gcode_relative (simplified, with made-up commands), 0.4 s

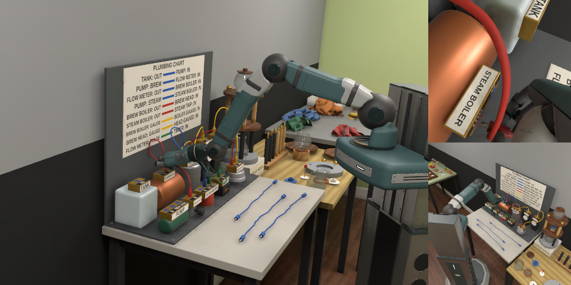R 647 -433 167, 27 -89 -37, 96 29 0, 0, tips 16 36 106, 19 58 108, 7 45 63. Base. Camera 965 1376 777, -26 -93 -27, -97 25 6

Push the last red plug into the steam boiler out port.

G91 G1 X0.2 Y0.2 Z-1.7 A1.5 B-5.7 C-1.7 S0.0
M100 (index) -0.1 -0.7 -1.3
